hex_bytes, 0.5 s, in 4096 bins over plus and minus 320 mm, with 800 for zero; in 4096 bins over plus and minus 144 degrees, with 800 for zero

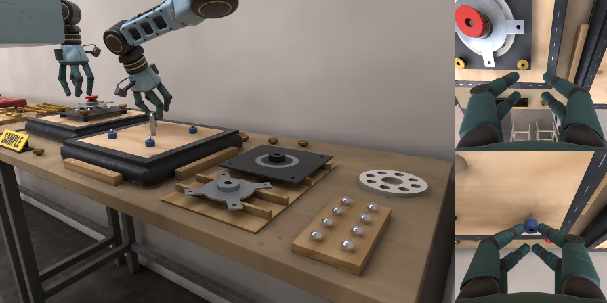R -201 162 929, 26 90 35, -80 0 60, 16, tips 19 -16 131, 19 17 131, -19 8 129, -19 -9 129. L -455 106 1000, 0 100 0, 80 0 -60, 36, tips 18 26 131, 19 -26 131, -19 -26 131, -19 26 131. Base. Camera 255, -1 30 95, 100 3 0

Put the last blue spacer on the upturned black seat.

827801848800800800FCC800800800800800800800800800800800800800800800800800800AE6800800800800800800800800800800800800800800800
